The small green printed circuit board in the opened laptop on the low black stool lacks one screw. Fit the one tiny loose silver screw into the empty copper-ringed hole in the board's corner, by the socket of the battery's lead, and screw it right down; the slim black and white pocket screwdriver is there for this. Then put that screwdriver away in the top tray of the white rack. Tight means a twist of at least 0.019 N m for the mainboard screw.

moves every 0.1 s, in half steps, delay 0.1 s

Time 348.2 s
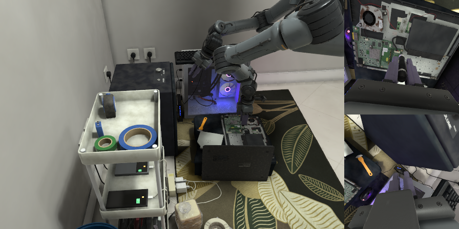C537 R519677569451587507428455552014e618620607 L586727524500600500508500400020e546612480

L500500500500390500500e513544452
L498500501502390499500
L500502500501390502500
L500502500500390500500
L501500502500390500500
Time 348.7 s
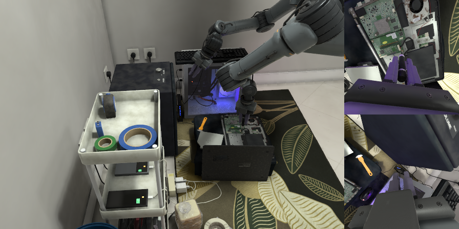C537 R519677569451587507428455552014e618619607 L586727524500600500590500457020e550624468

L500500500500392500500
L502500499501392502500
L502500499501390502500e543538458
L500500500500390500500
L500502500500390500500
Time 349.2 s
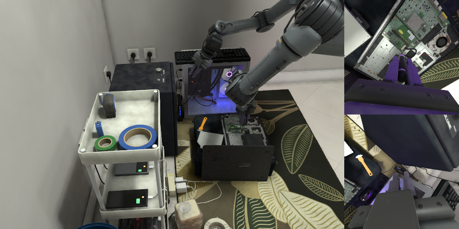C537 R519677569451587507428455552014e618619607 L586727525500600500583500556020e559634457

L501500502501390502500
L503500501501390502500
L500500500502392499500
L499500498502392499500
L499500498500392500500
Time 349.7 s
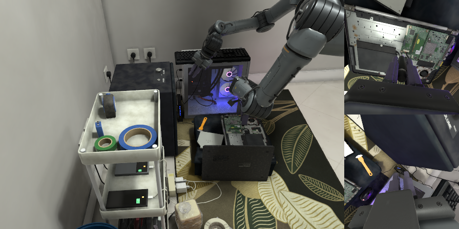C537 R519677569451587507428455552014e618619607 L586727525500600500492500600020e573642448

L500500500500390500500
L502500504501390502500
L501500502501392502500
L501498502501392502500
L498500501500392500500
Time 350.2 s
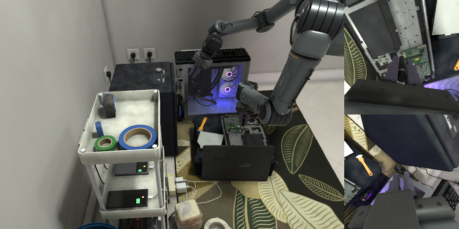C537 R519677569451587507428455552014e618619607 L586727524500600500410500543020e587646440

L499500503500392500500
L501500502501390502500
L500500500501390502500
L500500500500392500500
L500498500500392500500
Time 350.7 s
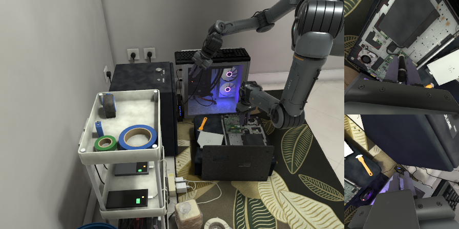C537 R519677569451587507428455552014e618619607 L586727524500600500424500435020e599647438

L503498501501392502500
L500500500501412502500
L498500501500456500500
hold
hold
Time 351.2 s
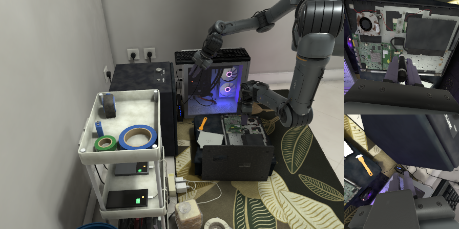C537 R519677569451587507428455552014e618619607 L587727525500600500486500401020e604646440

hold
hold
L502504499
L500508500
L501506502500502500500
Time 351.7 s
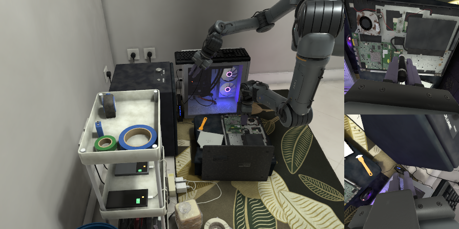C537 R519677569451587507428455552014e618619607 L586727524500600500486500401020e604646440

L499504503500506500500
L499504503500524500500
L501504502501558502500
L500502500503582501500
L500502500502590499500
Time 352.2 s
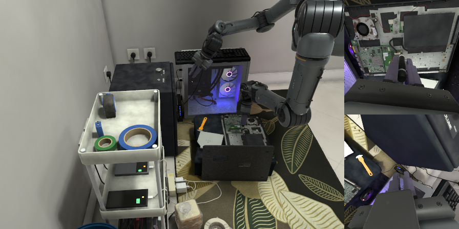C537 R519677569451587507428455552014e618619607 L586727525500600500465499406020e602647440

L500502500500592500500
L501502502498592501500
L500502500498592501500
L499504498500592500500
L499504498500592500500
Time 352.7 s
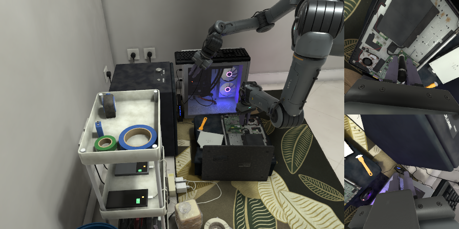C537 R519677569451587508428454552014e618619607 L587728525500600500403500475020e594646439

L501502497501592502500
L501504497501590502500
L500504500498590501500
L499504498498592501500
L501502497501592502500
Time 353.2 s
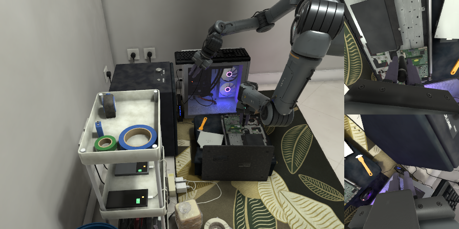C537 R519677569451587508428454552014e618619607 L587728525500600500413500550020e587646441

L499504498500592500500
L499504498498590501500
L501502497499590503500
L499502498501592502500
L499504498500592500500
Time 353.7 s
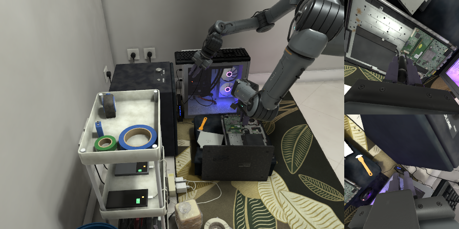C537 R519677569451587508428454552014e618619607 L587728525500600500482499598020e574642447

L500502500498590501500
L498502501498590501500
L497502499500592500500
L499502498501592502500
L499502498501590502500
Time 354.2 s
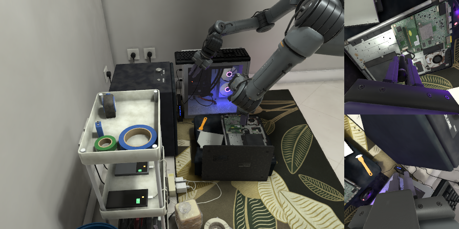C537 R519677569451587508428454552014e618619607 L587728524500600500570500571020e559634457

L497502499500590500500
L498502501498590501500
L500502500499592503500
L499502498501592502500
L499502498501590502500
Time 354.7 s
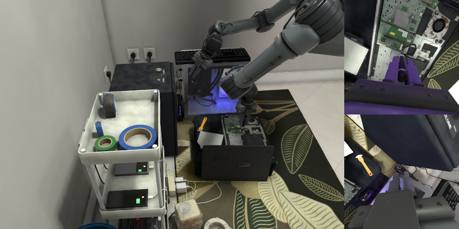C537 R519677569451587508428454552014e618619607 L587728524500600500600500501020e553627464

L498502501498590501500
L498502501498592501500
L500504500501592502500
L500502500501590502500
L501502502499590503500
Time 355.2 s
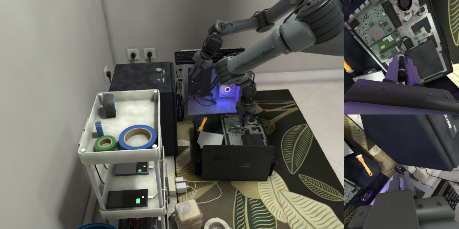C537 R519677569451587508428454552014e618619607 L586728524500600500565500424020e547618474

L499502503498592501500
L498502501500592500500
L500502500501572502500
L500502500501536502500
hold
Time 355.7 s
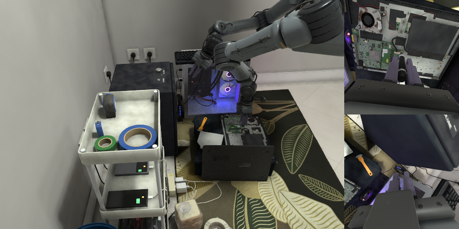C537 R519677569451587508428454552014e618619607 L586728525500600500487500401020e547608485

hold
hold
L499496498500500500500
L502494499501492502500e498512486
L501494502500452500500e501534464
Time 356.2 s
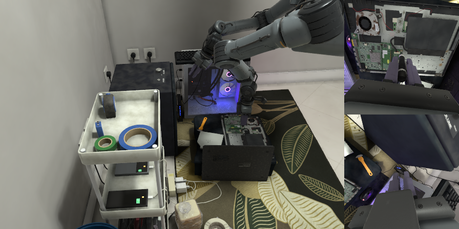C537 R519677569451587507428455552014e618619607 L586727524500600500485500401020e546608485

L503498501500410500500
L502500499500394500500
L502500499500390500500
L500500500500390500500
L500500500500390500500
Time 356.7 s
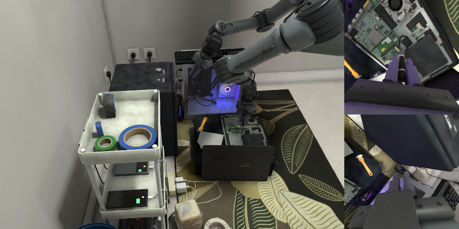C537 R519677569451587507428455552014e618619607 L586727524500600500574500432020e548620471

L500500500500390500500e523544454
L502502499501392502500
L504502498501390502500
L503500501500390500500
L500500500502392499500
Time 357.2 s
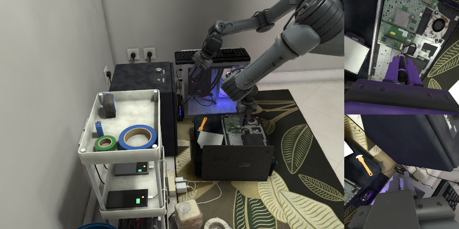C537 R519677569451587507428455552014e618619607 L587727524500600500595500530020e556631460

L500500500501390502500
L500500500500390500500
L503502501500390500500
L501500502500392500500e556532463
L503500501501392502500
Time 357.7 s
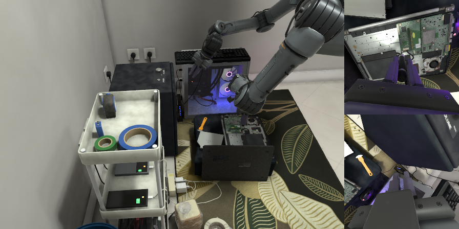C537 R519677569451587507428455552014e618619607 L587727524500600500532500595020e565638452

L502500499501390502500
L499500503500390500500
L499500503500392500500
L501500502501392502500
L501500502501390502500
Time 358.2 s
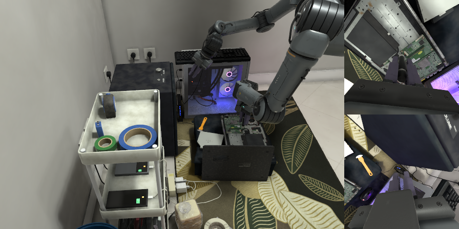C537 R519677569451587507428455552014e618619607 L587727525500600500434500575020e581644444

L501500502501392502500
L500498500503392501500
L498498501503392501500
L498500501500392500500
L499500503500392500500
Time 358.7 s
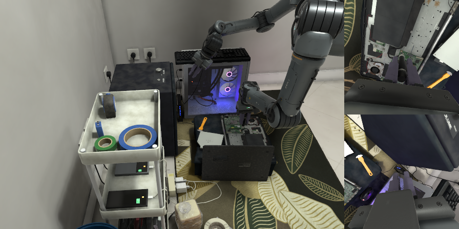C537 R519677569451587507428455552014e618619607 L587727525500600500405500470020e595647438

L498500501500390500500
L500500500501390502500
L502500499501392502500
L497500499500400500500
L497500499500438500500
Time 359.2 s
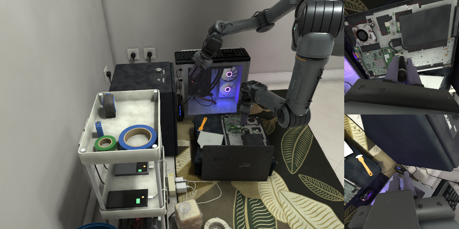C537 R519677569451587507428455552014e618619607 L587727524500600500468500405020e602647439

hold
L499500498500498500500
L499500498500500500500
hold
L501504502
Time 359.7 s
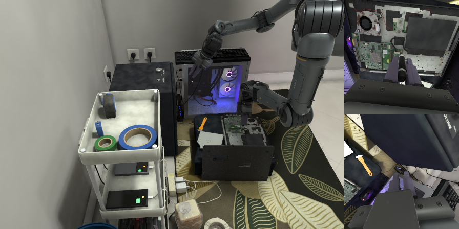C537 R519677569451587507428455552014e618619607 L586727524500600500486500401020e604646440

L501508502
L499504503500504500500
L498502501500514500500
L498502501500544500500
L498502501500574500500
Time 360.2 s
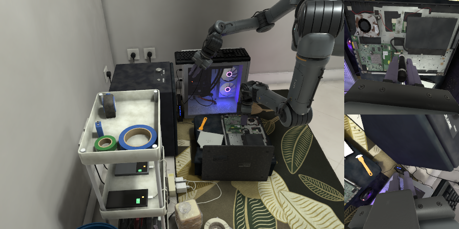C537 R519677569451587507428455552014e618619607 L586728525500600500470500405020e603647440

L500504500501588502500
L500504500501592502500
L502502499499592503500
L500502500498592501500
L499502498500592500500
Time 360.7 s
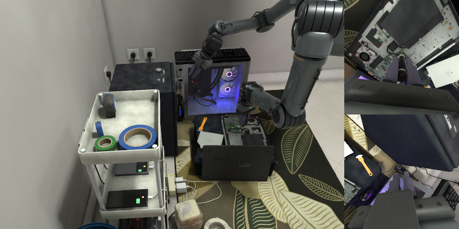C537 R519677569451587508428454552014e618619607 L587728525499600500412500452020e598647439

L500504500500592500500
L499504498500592500500
L499504498500592500500
L502502499499592503500
L502504499499592503500
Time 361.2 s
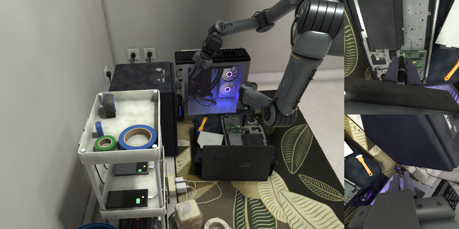C537 R519677569451587508428454552014e618619607 L587728525500600500410500544020e588646441

L499504498500592500500
L499504498500592500500
L499502498501592502500
L499502498501590502500
L500504500498590501500
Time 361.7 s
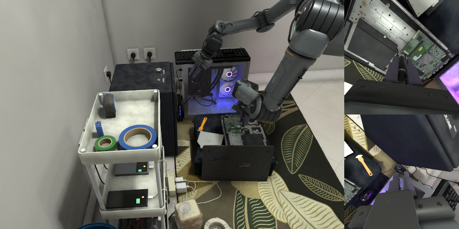C537 R519677569451587508428454552014e618619607 L587728525500600501475499597020e575643446

L500502500498592501500
L497502499500592500500
L497504499500592500500
L499502498501592502500
L499502498501590502500
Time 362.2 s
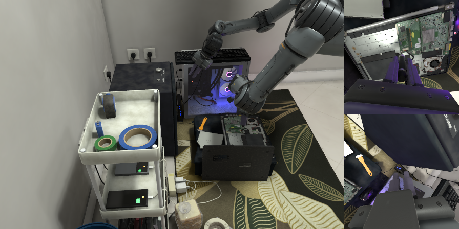C537 R519677569451587508428454552014e618619607 L587728525501600500551500586020e565638453

L499502498501590502500
L498502501498592501500
L498502501498592501500
L499502498501592502500
L500502500501590502500
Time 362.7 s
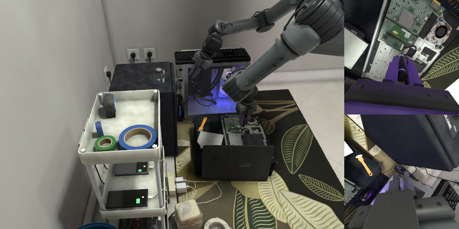C537 R519677569451587508428454552014e618619607 L587728524500600500600500508020e553628463

L498502501500590500500
L498502501500590500500
L500502500501590502500
L498502501501592502500
L499502503498592501500
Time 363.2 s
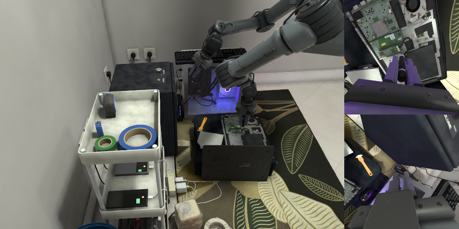C537 R519677569451587508428454552014e618619607 L586728524500600501570500429020e548619473

L501502502499590503500
L500502500501590502500
L498502501500592500500
L498502501500586500500
L500502500501552502500
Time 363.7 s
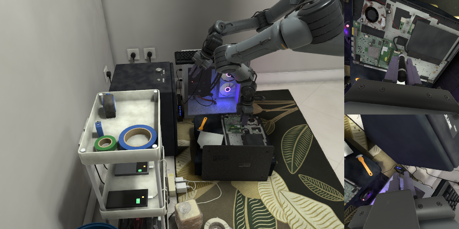C537 R519677569451587508428455552014e618619607 L586728525501600500500500400020e547611482

hold
L501502502499502503500
hold
L500502500
L498500501500500500500
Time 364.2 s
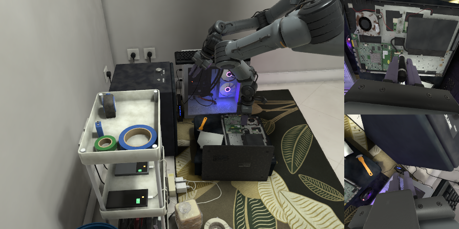C537 R519677569451587507428455552014e618619607 L586728525500600500485500401020e547608485

L500496500
L500494500500490500500e496512482
L500494500502452499500e497534460
L500498500500412500500
L501500497500394500500
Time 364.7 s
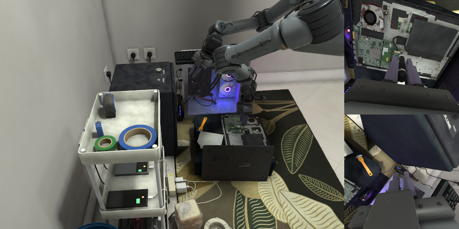C537 R519677569451587508428454552014e618619607 L586727525500600500509500400020e546611481

L502502499500390500500
L502500499501390502500
L502500499501390502500
L502500499502390499500e522544452
L501502497502390499500
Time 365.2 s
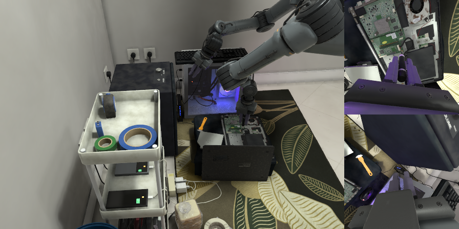C537 R519677569451587507428455552014e618619607 L587727524500600500595500468020e551625466

L499502498500390500500
L500500500500390500500
L502500504500390500500
L503500503501390502500
L504500500501390502500
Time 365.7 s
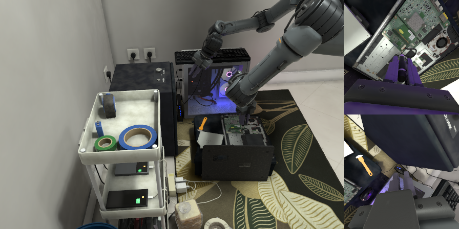C537 R519677569451587507428455552014e618619607 L587727525500600500575500566020e560634456

L502500499500392500500
L500500500500392500500e556532463
L499500503500390500500
L501500502500390500500
L501500502501392502500
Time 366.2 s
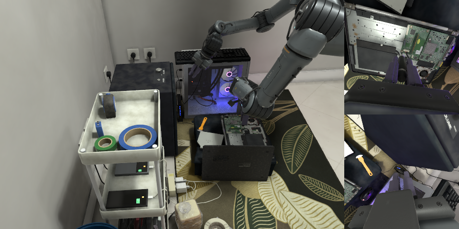C537 R519677569451587507428455552014e618619607 L587727525500600500490500600020e572641448

L501500502501392502500
L500500500501390502500
L500500500501390502500
L498500501500392500500
L497500503502392499500
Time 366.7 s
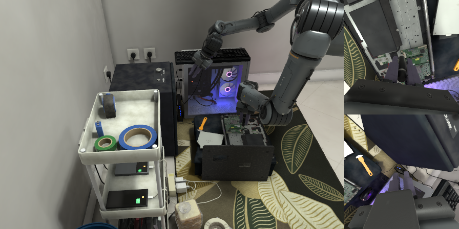C537 R519677569451587507428455552014e618619607 L587727525500600500405500532020e589646440

L499500503503390501500
L500500500501392502500
L499498498500392500500
L498498501500392500500
L500500500501392502500
